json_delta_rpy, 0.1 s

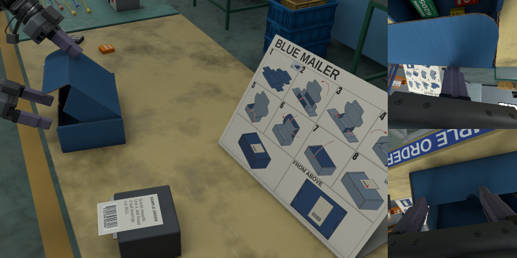R 528 12 925, 83 24 -50, -28 96 0, 94. L 592 115 1041, 71 -8 -70, 11 99 0, 0. Base. Camera 928 -792 1489, -3 80 -60, 100 4 0

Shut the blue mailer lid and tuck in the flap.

{"right": {"position": {"x": -7.3, "y": -2.3, "z": 21.6}}}
